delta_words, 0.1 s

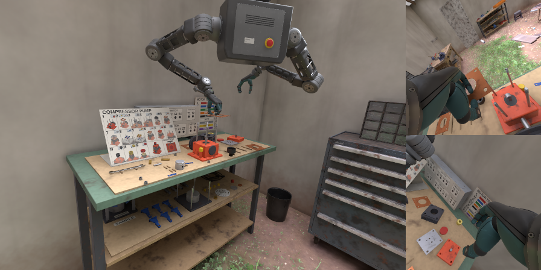R 315 21 1516, 0 100 -1, -88 0 48, 60, tips 15 9 124, 21 84 126, 4 85 125, -12 85 122. L 80 176 1226, 3 100 -5, -74 6 67, 8, tips 17 -30 107, 18 -63 108, 6 -43 70, -10 -41 61. Base. Camera 425, 2 24 97, 100 -6 0

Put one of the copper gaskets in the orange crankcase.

R right 0 tipaway 0t500500500m500500500r500500500 L left 29 down 1 near 18 cw 2 tipright 1 close 3t500499499i500505498m500500500r500500500 B500500500
